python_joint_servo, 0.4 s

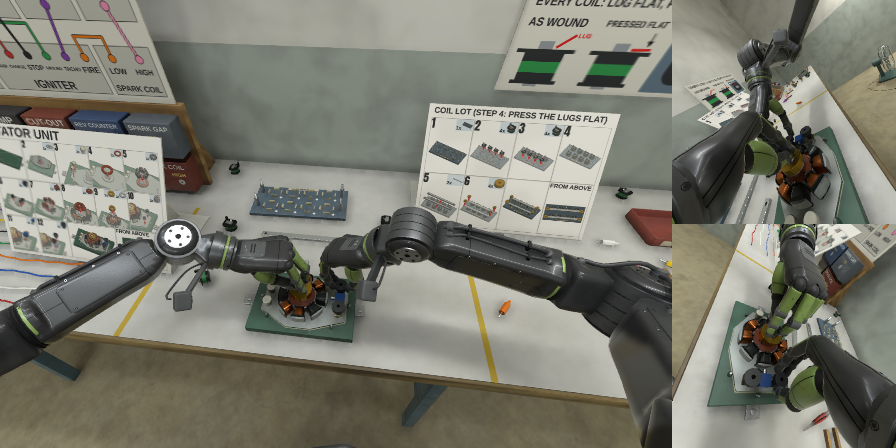R joints 56 40 -70 115 55 -61 17, 431 -49 862, 1 1 -100, 59 80 1, 17, tips 13 29 124, 24 60 125, 7 62 125, -11 43 56, -22 42 50. L joints 52 43 -67 98 120 -48 -68, 422 31 884, -2 -48 -88, 3 88 -48, 0, tips 16 -47 122, 24 -51 126, 6 -48 124, -10 -42 58, -22 -41 53. Torso joints 406. Base. Head -6 46. Camera 103 -7 1376, 69 -7 -72, -10 -100 0
right.servo_j([0.977, 0.701, -1.224, 2.006, 0.959, -1.063, 0.300])
right.gripper.move(0.017)
right.move_thumb(0.013, 0.029, 0.124)
right.move_index(0.024, 0.060, 0.125)
right.move_middle(0.007, 0.062, 0.125)
right.move_ring(-0.011, 0.043, 0.056)
right.move_little(-0.022, 0.042, 0.050)
left.servo_j([0.911, 0.759, -1.171, 1.705, 2.102, -0.834, -1.180])
left.gripper.move(0.000)
left.move_thumb(0.016, -0.047, 0.122)
left.move_index(0.024, -0.051, 0.126)
left.move_middle(0.006, -0.048, 0.124)
left.move_ring(-0.010, -0.042, 0.058)
left.move_little(-0.022, -0.041, 0.053)
torso.move(0.406)
base.move(0.000, 0.000, 0.000)
head.move(-0.099, 0.799)

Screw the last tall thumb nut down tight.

right.servo_j([0.978, 0.701, -1.224, 2.007, 0.959, -1.065, 0.301])
right.gripper.move(0.025)
right.move_thumb(0.013, 0.024, 0.124)
right.move_index(0.024, 0.064, 0.125)
right.move_middle(0.007, 0.067, 0.125)
right.move_ring(-0.010, 0.043, 0.056)
right.move_little(-0.022, 0.042, 0.051)
left.servo_j([0.908, 0.757, -1.174, 1.703, 2.100, -0.834, -1.182])
left.move_thumb(0.016, -0.052, 0.121)
left.move_index(0.023, -0.046, 0.123)
left.move_middle(0.006, -0.045, 0.123)
left.move_ring(-0.010, -0.042, 0.057)
head.move(-0.099, 0.801)
